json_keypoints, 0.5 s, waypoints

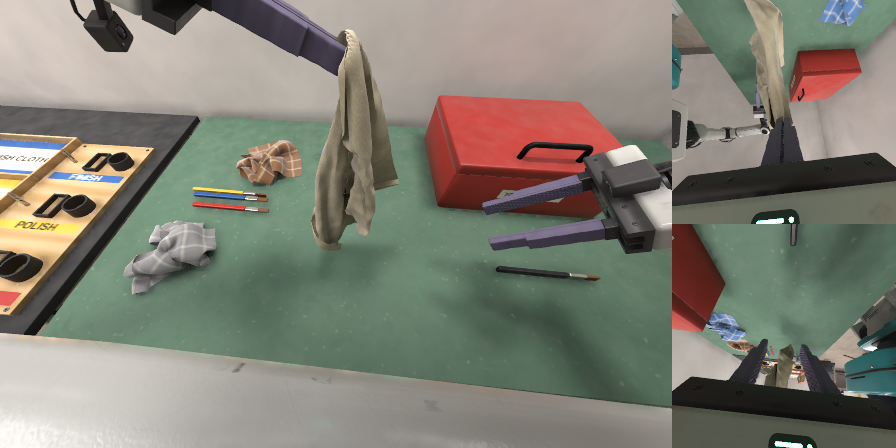R 386 -225 961, 10 76 -65, -99 11 -1, 60. L 416 37 1175, 14 -87 -47, 99 16 0, 2. Base. Head 6 54. Camera 142 7 1268, 58 6 -81, 10 -99 0
{"right": {"points": [374.9, -315.9, 1038.9, 426.0, -229.8, 961.6, 346.7, -220.7, 960.6]}, "left": {"points": [399.3, 141.6, 1231.1, 426.9, 38.9, 1174.6, 405.0, 35.3, 1174.6]}, "base": [0.0, 0.0, 0.000], "head": [0.101, 0.949]}

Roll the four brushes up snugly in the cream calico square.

{"right": {"points": [380.2, -259.9, 1031.8, 443.2, -173.1, 964.7, 365.4, -154.6, 963.3]}, "left": {"points": [401.4, 134.9, 1231.4, 449.0, 39.7, 1175.1, 430.4, 32.5, 1175.1]}, "base": [0.0, -0.1, 0.000]}
